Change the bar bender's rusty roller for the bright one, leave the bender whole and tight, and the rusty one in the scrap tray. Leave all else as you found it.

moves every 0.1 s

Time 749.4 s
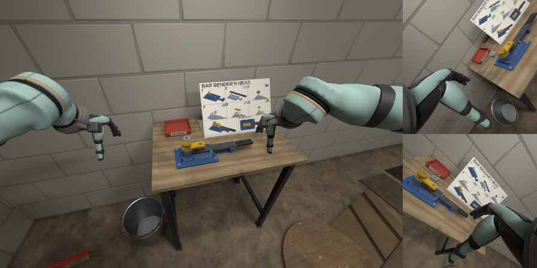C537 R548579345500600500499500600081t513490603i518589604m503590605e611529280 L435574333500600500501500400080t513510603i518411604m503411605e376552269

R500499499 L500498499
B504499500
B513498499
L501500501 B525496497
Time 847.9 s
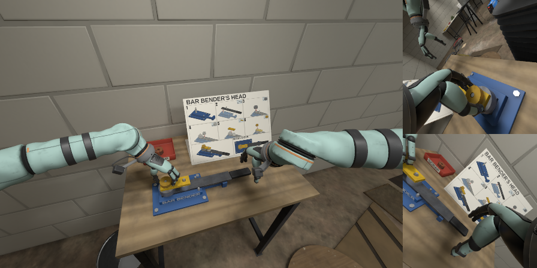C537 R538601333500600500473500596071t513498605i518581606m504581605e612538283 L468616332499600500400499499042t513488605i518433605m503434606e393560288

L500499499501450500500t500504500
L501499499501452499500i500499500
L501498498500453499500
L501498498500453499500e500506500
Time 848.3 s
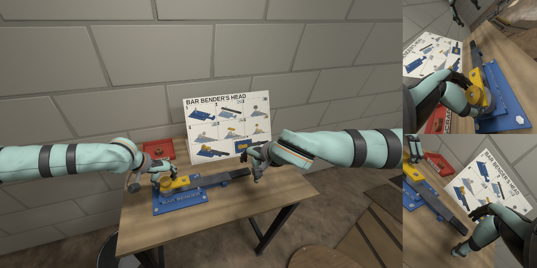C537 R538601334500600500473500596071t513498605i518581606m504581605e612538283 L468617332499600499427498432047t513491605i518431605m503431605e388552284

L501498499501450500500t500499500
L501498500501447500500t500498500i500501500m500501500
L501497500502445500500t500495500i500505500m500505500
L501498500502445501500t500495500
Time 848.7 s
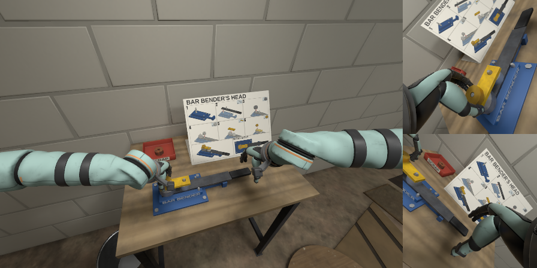C537 R538601334500600500473500596071t513498605i518581606m504581605e612538283 L468617332501600499499499400042t513488605i518433605m503434606e394556290

L501498500501450501500t500495500i500505500m500505500
L501497499501457501500t500496500i499500500m500504500
L500497499501483502500i499502500m500501500
L499498499500517502500t501481496i499512498m500507498
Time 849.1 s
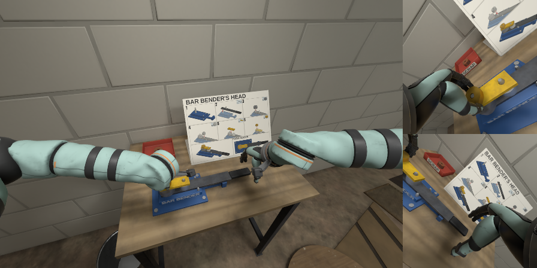C537 R538601333499600500473500596071t513498605i518581606m504581605e611538282 L468616332500600500538500407037t513486605i517436605m503436606e406554297

L498499498500539501500t503467489i499522494m500512496
L498499498500550500500t503463485i500524492m501514495e463508475
L498499499500554500500t502466487i500523493m501515495
L498499499500555500500t500471490i499520494m501513496
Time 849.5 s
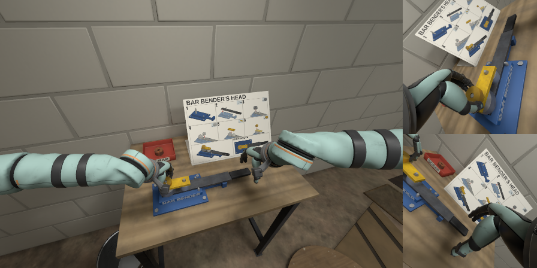C537 R538601334500600500473500596071t513498605i518581606m504581605e612538283 L468617332499600499464499407033t515483604i519437605m503437605e392557288

L499499499500553500500t499476493i498517496m500511497
L499499499500550499500t498483496i499512498m500508498
L498499500500548499500t498489498i500508499m501506499
L498499501500548500500t498492498i500506499m501505499
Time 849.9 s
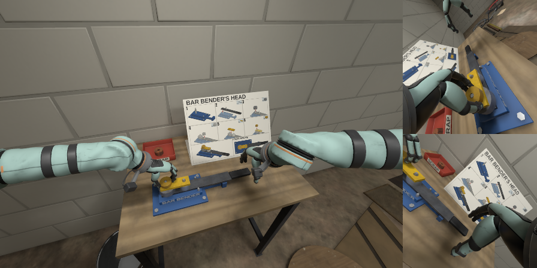C537 R538602334500600500473500596071t513498605i518581606m504581605e612538283 L468617332499600500410499457034t514484605i518437605m503437605e387555284

L499499501500550499500t497495499i500505499m501504499
L500499500499552499500m500505499
L500498500499553499500t498495499i500504499m500503499
L500498500499548499500t500498500i500501500m500501500
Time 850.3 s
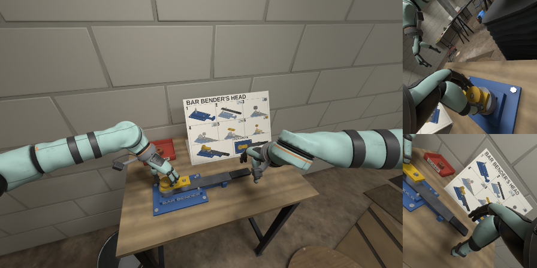C537 R538601334500600500473500596071t513498605i518581606m504581605e612538283 L468617332500600500406500533035t514485605i518437605m503437605e395562290

L501498500500533500500t501500500i500499500m500499500
L501498500500500500500t500501500i500498500m500498500
L500498499500470501500t499501500i500498500m500497500
L499499498500455501500t499502500i500497500m500497500e474489482
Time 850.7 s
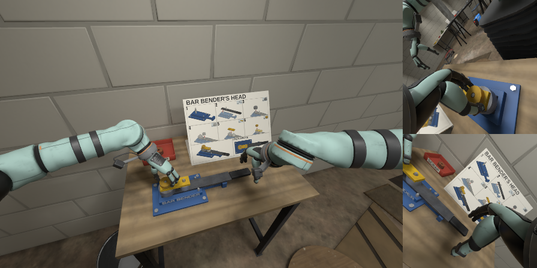C537 R538601334500600500473500596071t513498605i518581606m504581605e612538283 L468617332499600500402499520040t515487605i518434605m503434606e396563290

L499499498500449500500t499505500i500495500m500496500
L499498499501448500500t499504500i500497500
L500498499501449499500
L501498498501452499500t499501500
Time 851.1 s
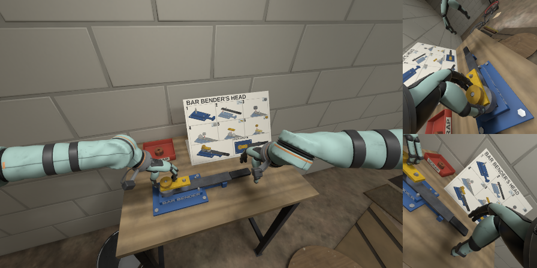C537 R538601334500600500473500596071t513498605i518581606m504581605e612538283 L468617333499600499416499446047t514491605i518431605m503431606e388554284

L502498498500453499500t499500500
L501498499501451500500
L500499500501447500500t499499500i499501500m500501500
L500498500501445500500t500495500i499505500m500505500
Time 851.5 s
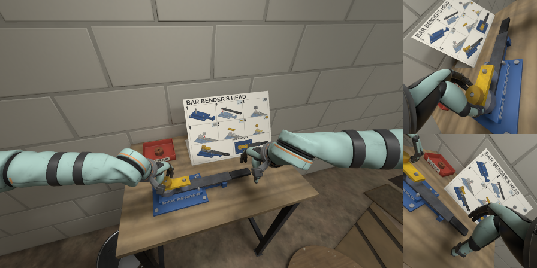C537 R538601334500600500473500596071t513498605i518581606m504581605e612538283 L468617332501600499477499403046t513490605i518431605m503431606e391554287

L501497500501445501500t500495500
L501498500501449501500t500495500i500505500m500505500e542492527
L501498500501456502500t500496500i501500500m500504500
L500497499501471502500t500498500i500501500m500501500
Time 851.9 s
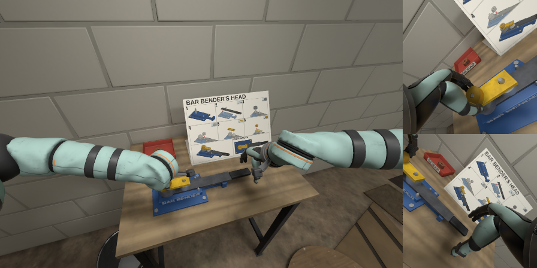C537 R538602334500600500473500596071t513498605i518581606m504581605e611538283 L468617333501600500546499411038t512486605i518435605m503436606e406552297

L499497498501488502500t502482496i500512498m500506498
L499498499t504467489i499522494m501511496
Lt505461484i499525492m501514495
L499498499500501500500t504469490i499519495m501510497
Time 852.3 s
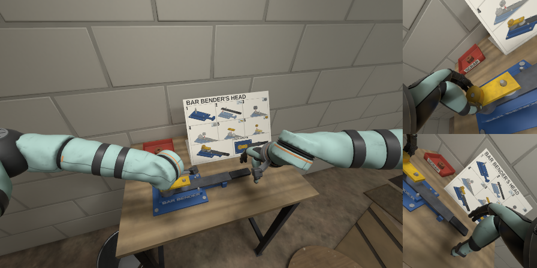C537 R538601334500600500473500596071t513498605i518581606m504581605e612538283 L468617333500600500551500414033t512483604i518437605m503438605e410550299

L500498499500512500500t503476493i499515497m500508498
L500499500500529500500t503478494i499514497m500507498
L499499499500542500500t502484496i499511498m500505499
L499499499500550500500t502488498i500508499m501503499
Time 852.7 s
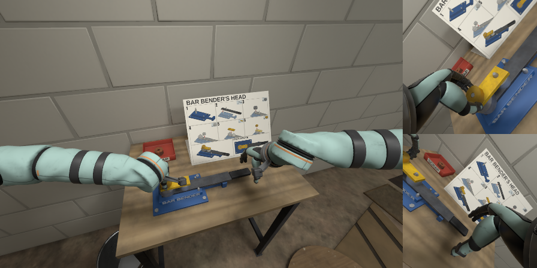C537 R538601334500600500473500596071t513498605i518581606m504581605e612538283 L468617333500600500505500400034t513484604i518436605m503437605e400555294

L500499499500554500500t501492498i500505499m501502499
L500499499499555500500
L500499498499553499500t500490498i500507499m500503499
L500499498500550499500t501482496i499512498m500506499
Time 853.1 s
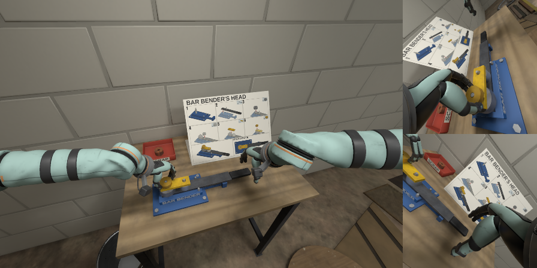C537 R538602334500600500473500596071t513498605i518581606m504581605e612538283 L468617332499600499430499428035t513484604i518435605m503436605e388554284

L500499499500548499500t502472491i499519495m500510497
L500499500500547499500t503469489i499522494m501512497e505514505
L501498500500547499500i500523494m501513497
L501498499499551499500t502470490i500522494m501511497
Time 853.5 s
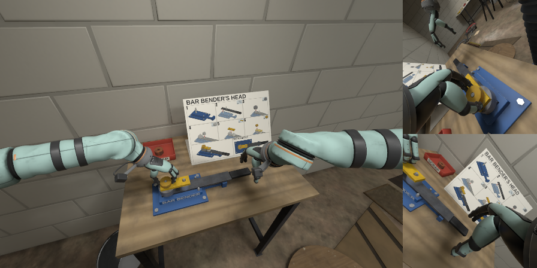C537 R538601334500600500473500596071t513498605i518581606m504581605e612538283 L468617333499600500400499492033t514483604i518436605m503438605e390558286

L501498498499553500500t501479495i500515497m501508498
L501498498500548500500t500494499i499504499m500502499
L501498498500535500500t500500499i499499500m500499500
L500498498500504500500t499501500i500498500m500498500
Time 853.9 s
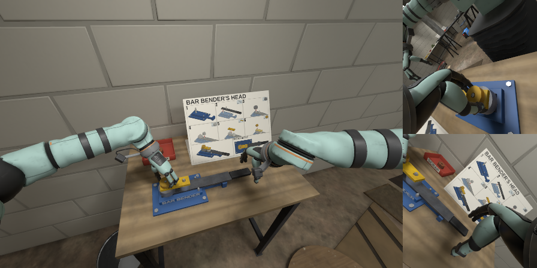C537 R538601333500600500473500596071t513498605i518581606m504581605e612538282 L468617332501600500413501549037t515486604i517436605m503437605e400564293

L500499498500473501500t499501500i500498500m500497500
L499499498500455501500t499501500i500497500m500497500
L499499498500448501500t500503500i500496500m500495500
L499499499501448500500i500497500e481477485
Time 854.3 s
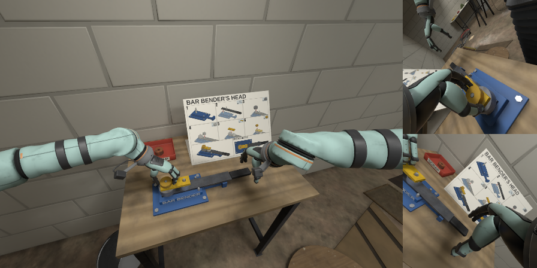C537 R538601334500600500473500596071t513498605i518581606m504581605e612538283 L468617333499600499402499483043t514488604i517432605m503433605e391560287

L500499499501450500500t499503500
L501498498500451500500
L501498498501452499500
L501498499501451499500
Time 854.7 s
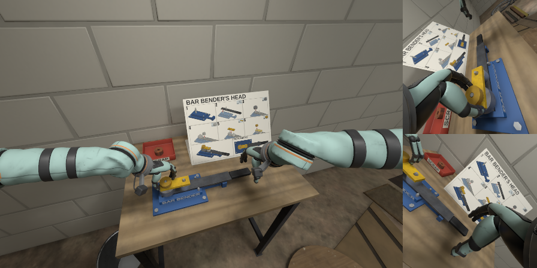C537 R538601334500600500473500596071t513498605i518581606m504581605e612538283 L468617332500600498439499421046t513490604i517431605m503431605e388553284

L500498500501447500500t500499500i501501500m501500500
L500497500502445501500t500494500i501505500m501505500
L501497500502445501500
L501498500502449501500t500495500i500505500m500505500
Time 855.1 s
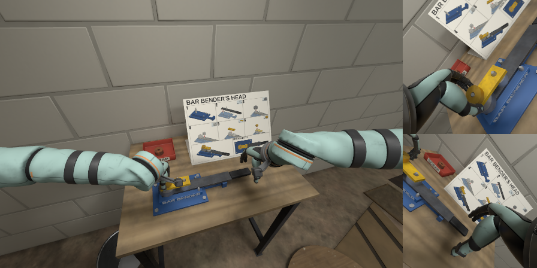C537 R538601334500600500473500596071t513498605i518581606m504581605e612538283 L468617332501600499516499401038t513486604i518435605m504435605e398555292

L501498500501455501500t500496500i500499500m500505500
L500497499501469501500t500499500i499500500m499500500
L500497499501487502500t501483496i499511498m500505498
Lt503468490i499522495m500511497
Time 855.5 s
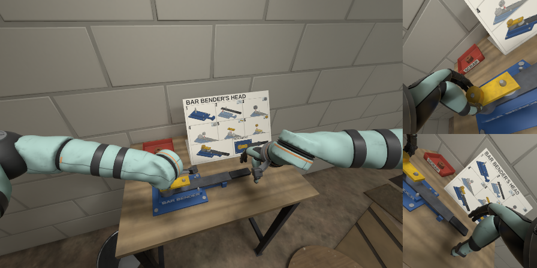C537 R538601334500600500473500596071t513498605i518581606m504581605e611538283 L468617332500600500551500414035t512484604i518436605m503436605e409552299

L499498499t504465487i499523494m501512496
Lt503472491i499518495m500509497
Lt503471490i499520495m500510497
hold
L499498499500510500500t503472491i500519496
L499498499500527500500t503473492i500518496m501509498
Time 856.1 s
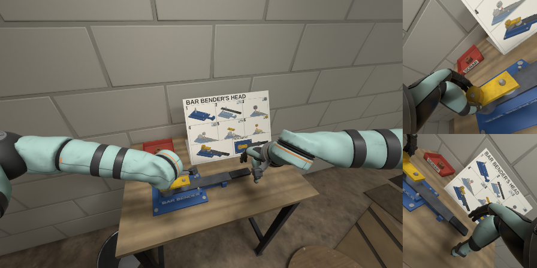C537 R538601334499600500473500596071t513498605i518581606m504581605e611538283 L468617332500600500545500411034t513483604i517436605m503438605e408552298

L499498499500534500500t502475493i500517496e470511484
L499498499501532500500t502474492i500518496
L500498499501529499500t501472491i500519495m501509497
L501498499500528499500t500471490i500520495m501510497
